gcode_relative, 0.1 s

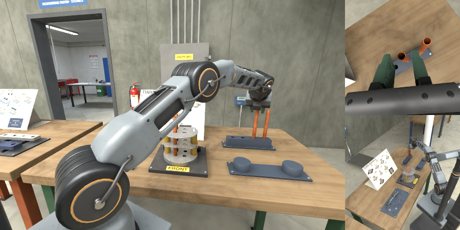R 744 -244 209, 71 -2 -71, -2 -100 0, 32. Base. Camera -77 -261 392, 83 49 -28, 50 -86 -1

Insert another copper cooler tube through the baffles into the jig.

G91 G1 X3.7 Y0.3 Z-6.8
